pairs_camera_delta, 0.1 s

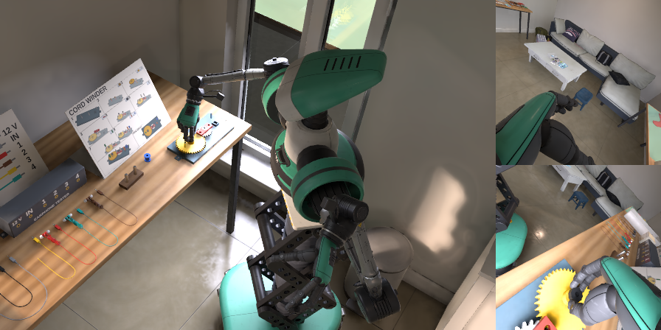R -228 -117 2244, -9 69 72, -29 68 -68, 17, tips 15 32 124, 25 63 126, 6 65 126, -10 41 57, -22 41 52. L 78 257 1214, -87 42 24, -24 -81 54, 96, tips 15 12 123, 21 -106 124, 4 -106 125, -13 -107 122, -28 -104 102. Base. Camera 1613, 8 -69 -72

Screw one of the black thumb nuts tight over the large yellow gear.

R: position x=+1 y=-6 z=+2 rotation rx=-2.1 ry=+19.6 rz=+21.1 grip=-15 thumb thumb_x=+2 thumb_y=+13 thumb_z=-4 index index_x=-2 index_y=-10 index_z=-3 middle middle_x=-1 middle_y=-11 middle_z=-5 ring ring_x=-1 ring_y=+1 ring_z=-1 little little_x=+0 little_y=+1 little_z=-1 | L: position x=+0 y=+0 z=+0
